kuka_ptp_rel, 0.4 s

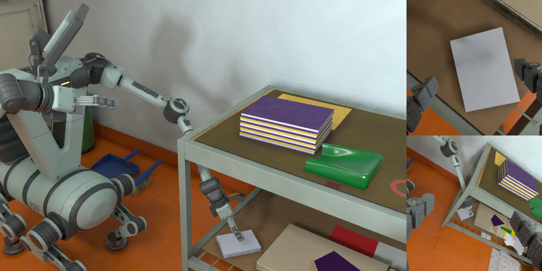R joints 75 49 -33 91 -54 90 -56, 533 -145 853, 1 89 -46, 95 14 29, 116. L joints 59 30 -94 57 -134 58 96, 674 322 211, 29 33 -90, 75 -66 0, 116. Torso joints 14. Camera 1317 -764 1275, -53 71 -46, 81 59 -1

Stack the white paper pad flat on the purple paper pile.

L: PTP_REL {A1 -0.40, A2 -3.91, A3 1.02, A4 -6.76, A5 2.53, A6 -0.89, A7 -2.64}
